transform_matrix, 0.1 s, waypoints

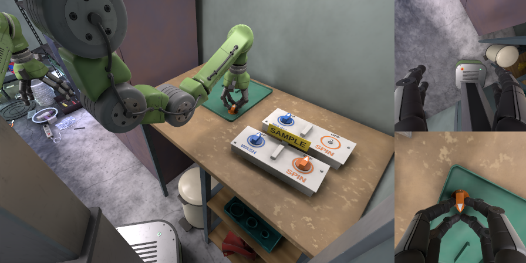R 352 -548 26, 0 0 -100, 47 88 0, 13, tips 18 -14 146, 18 15 147, -18 7 147, -18 -7 147. L 430 160 107, 0 0 -100, 0 -100 0, 126, tips 18 74 147, 18 -74 147, -18 -74 147, -18 74 147. Base. Camera -286 -339 524, 72 -6 -70, -13 -99 -5
right matrix: -0.884 0.468 -0.001 0.352 0.468 0.884 -0.002 -0.548 0.000 -0.003 -1.000 0.026; gripper: 0.013; thumb: 0.018 -0.014 0.146; index: 0.018 0.015 0.147; middle: -0.018 0.007 0.147; ring: -0.018 -0.007 0.147
left matrix: 1.000 0.000 -0.003 0.430 0.000 -1.000 0.001 0.160 -0.003 -0.001 -1.000 0.107; gripper: 0.126; thumb: 0.018 0.074 0.147; index: 0.018 -0.074 0.147; middle: -0.018 -0.074 0.147; ring: -0.018 0.074 0.147
base: 0.000 0.000 0.000

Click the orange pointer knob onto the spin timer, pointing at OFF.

right matrix: -0.884 0.468 -0.001 0.345 0.468 0.884 -0.003 -0.554 -0.001 -0.003 -1.000 0.050; gripper: 0.000; thumb: 0.018 0.019 0.125; index: 0.018 -0.031 0.113; middle: -0.018 -0.036 0.110; ring: -0.018 0.036 0.110
left matrix: 1.000 0.000 -0.001 0.430 0.000 -1.000 0.000 0.160 -0.001 0.000 -1.000 0.107
base: 0.000 0.000 0.001
